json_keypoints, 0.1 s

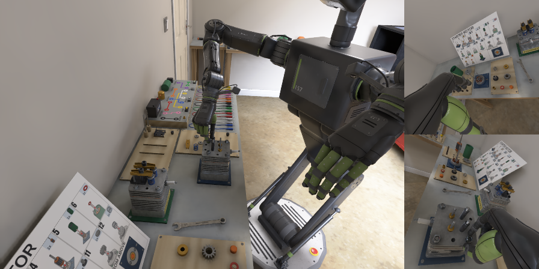R 425 -123 131, -10 14 -99, 81 58 1, 6, tips 15 32 124, 16 63 125, 6 43 68, -10 42 60, -21 40 55. L 405 344 339, 0 0 -100, -100 0 0, 96, tips 15 12 123, 21 -106 124, 4 -106 125, -13 -107 122, -28 -104 102. Base. Camera 780 530 652, -36 -74 -56, -90 43 2
{"right": {"points": [436.3, -140.3, 248.9, 414.2, -130.9, 130.6, 435.6, -115.5, 130.7], "thumb": [15.0, 31.8, 123.6], "index": [16.1, 62.9, 125.4], "middle": [6.4, 43.4, 67.9], "ring": [-9.7, 41.6, 60.4], "little": [-21.4, 40.3, 54.6]}, "left": {"points": [405.6, 344.2, 458.7, 347.3, 343.9, 338.9, 463.3, 344.0, 338.6], "thumb": [15.0, 12.0, 123.1], "index": [21.1, -105.7, 124.2], "middle": [4.0, -106.2, 125.3], "ring": [-12.6, -106.9, 121.5], "little": [-28.2, -104.4, 102.2]}, "base": [0.0, 0.0, 0.000]}

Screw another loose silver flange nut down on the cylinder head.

{"right": {"points": [440.0, -137.6, 248.7, 416.0, -133.2, 130.4, 434.9, -113.1, 130.6], "thumb": [15.0, 30.8, 124.7], "index": [15.1, 62.9, 125.4], "middle": [6.3, 44.4, 70.9], "ring": [-9.7, 39.6, 63.3], "little": [-21.4, 39.3, 57.6]}, "left": {"points": [405.4, 344.3, 459.0, 347.1, 344.0, 339.1, 463.1, 344.1, 338.8]}}
